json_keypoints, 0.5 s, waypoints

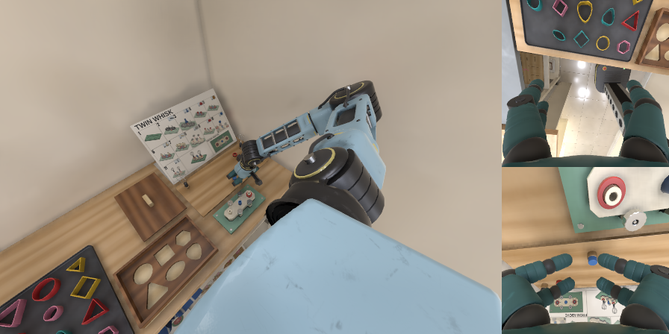R 381 -420 67, 32 -10 -94, 27 96 -1, 29, tips 19 -23 109, 19 22 109, -19 22 109, -19 -22 109. L 327 364 289, 0 0 -100, 0 -100 0, 112, tips 19 66 131, 19 -66 131, -19 -66 131, -19 66 131. Base. Head -56 51. Camera 94 -63 687, 35 -53 -77, -83 -56 0
{"right": {"points": [342.7, -407.9, 180.3, 374.4, -443.0, 67.4, 387.7, -396.2, 67.0], "thumb": [18.6, -22.7, 109.2], "index": [18.6, 22.1, 109.0], "middle": [-18.6, 22.2, 108.9], "ring": [-18.6, -22.0, 109.0]}, "left": {"points": [327.3, 363.7, 408.8, 327.1, 297.7, 288.9, 327.2, 429.4, 288.7], "thumb": [18.6, 66.1, 131.0], "index": [18.6, -66.1, 131.0], "middle": [-18.6, -66.1, 131.0], "ring": [-18.6, 66.1, 131.0]}, "base": [0.0, 0.0, 0.000], "head": [-0.982, 0.882]}

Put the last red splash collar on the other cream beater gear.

{"right": {"points": [467.1, -491.0, 178.3, 477.3, -543.8, 68.3, 515.3, -513.5, 68.1], "thumb": [18.6, -22.6, 109.4], "index": [18.6, 22.0, 109.3], "middle": [-18.6, 22.6, 108.8], "ring": [-18.6, -22.4, 108.9]}, "left": {"points": [327.8, 363.0, 408.8, 327.7, 297.0, 288.9, 327.8, 428.7, 288.7]}, "base": [-0.1, 0.0, 0.000]}
